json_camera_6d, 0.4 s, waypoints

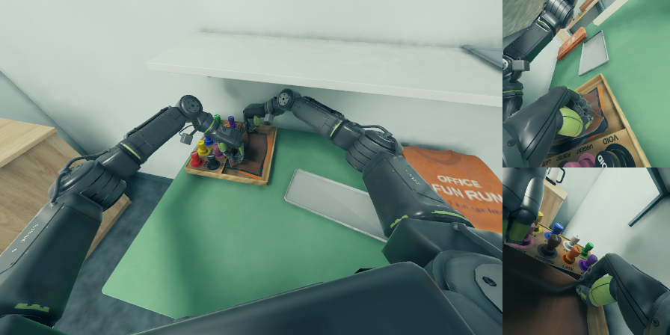R -13 -170 722, -24 51 82, -83 -54 10, 0, tips 22 37 123, 24 51 126, 5 39 121, -10 43 56, -22 41 51. L -60 -32 611, 10 64 76, -99 -1 14, 0, tips 21 -47 120, 23 -61 124, 6 -42 123, -10 -43 56, -22 -42 51. Base. Head -12 50. Camera 500, 0 -64 -77
{"right": {"position": [-0.013, -0.170, 0.722], "rotation": [-0.498, 0.664, -0.557, -0.835, -0.542, 0.100], "gripper": 0.000, "thumb": [0.022, 0.037, 0.123], "index": [0.024, 0.051, 0.126], "middle": [0.005, 0.039, 0.121], "ring": [-0.010, 0.043, 0.056], "little": [-0.022, 0.041, 0.051]}, "left": {"position": [-0.060, -0.032, 0.611], "rotation": [-0.096, 0.769, -0.632, -0.990, -0.008, 0.141], "gripper": 0.000, "thumb": [0.021, -0.047, 0.120], "index": [0.023, -0.061, 0.124], "middle": [0.006, -0.042, 0.123], "ring": [-0.010, -0.043, 0.056], "little": [-0.022, -0.042, 0.051]}, "base": [0.000, 0.000, 0.000], "head": [-0.211, 0.872]}

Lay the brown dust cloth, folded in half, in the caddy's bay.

{"right": {"position": [-0.026, -0.171, 0.725], "rotation": [-0.492, 0.667, -0.559, -0.838, -0.537, 0.097], "gripper": 0.000, "thumb": [0.020, 0.069, 0.107], "index": [0.018, 0.030, 0.116], "middle": [0.004, 0.031, 0.114], "ring": [-0.010, 0.043, 0.056], "little": [-0.021, 0.041, 0.052]}, "left": {"position": [-0.072, -0.033, 0.615], "rotation": [-0.111, 0.768, -0.631, -0.993, -0.057, 0.106], "gripper": 0.000, "thumb": [0.020, -0.070, 0.108], "index": [0.022, -0.049, 0.119], "middle": [0.003, -0.029, 0.114], "ring": [-0.010, -0.043, 0.056], "little": [-0.021, -0.041, 0.051]}, "base": [0.000, 0.000, 0.000], "head": [-0.210, 0.872]}
